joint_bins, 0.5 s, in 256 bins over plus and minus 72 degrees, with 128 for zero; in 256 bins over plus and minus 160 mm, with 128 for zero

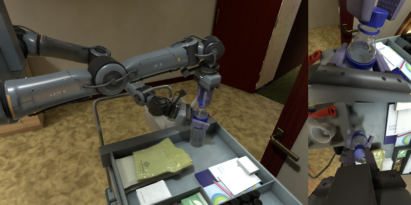R joints 84 -12 -7 15 30 -101 -25, 723 -133 1192, 0 0 -100, 14 -99 0, 29. L joints 74 1 -106 58 8 -31 -87, 743 -142 1094, 87 -43 -25, -45 -89 0, 62. Torso joints 532. Base. Camera 346 -717 1631, 24 79 -56, 96 -29 0

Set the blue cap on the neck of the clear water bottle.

127 128 127 129 135 128 223 53 128 128 128 128 128 128 128 154 129 128 128 128
